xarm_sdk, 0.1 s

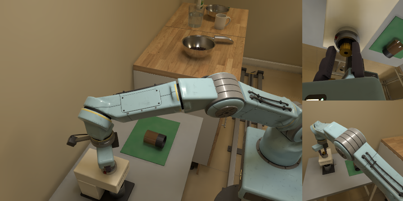R 624 359 201, 0 0 -100, 57 -82 0, 33. Base. Camera 340 717 813, 27 -71 -65, -94 -35 0
arm.set_servo_cartesian([624.2, 359.1, 201.1, -179.7, 0.1, 34.8])
arm.set_gripper_position(390)
base.move(0.0, 0.0, 0.0)

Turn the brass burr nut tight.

arm.set_servo_cartesian([625.1, 359.5, 202.1, -179.7, 0.1, 37.3])
base.move(0.0, -0.2, 0.0)
